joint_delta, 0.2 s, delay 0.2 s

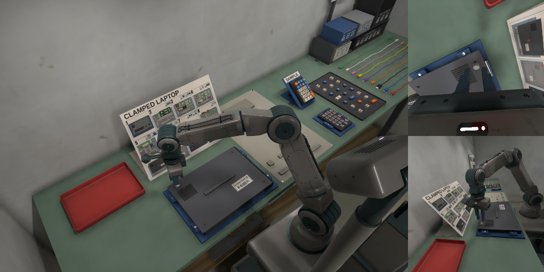R joints -11 29 46 84 -21 75 -15, 449 357 97, 0 0 -100, 96 -29 0, 23. Torso joints 326. Base. Camera -131 597 986, 57 -37 -73, -56 -83 -2

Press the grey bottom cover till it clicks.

R526476511537511486473500 B500500500
